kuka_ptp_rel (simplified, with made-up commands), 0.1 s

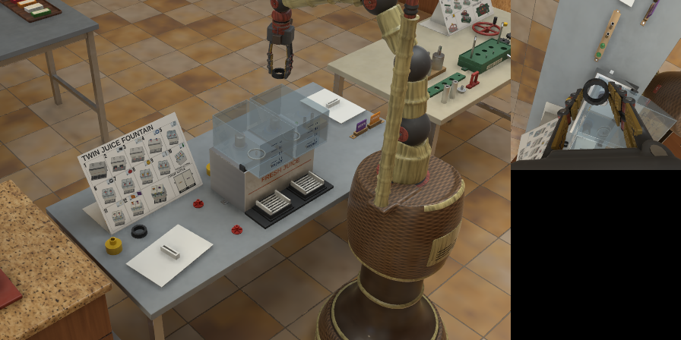R joints -5 8 21 84 0 66 -112, 610 56 392, 1 0 -100, -89 -46 -1, 53. Torso joints 192. Base. Camera -990 1608 1616, 59 -53 -61, -66 -75 1

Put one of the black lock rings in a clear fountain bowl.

PTP_REL {A1 -1.11, A2 -1.15, A3 0.05, A4 1.00, A5 0.31, A6 0.33, A7 -8.70}
GRIP(43.3)
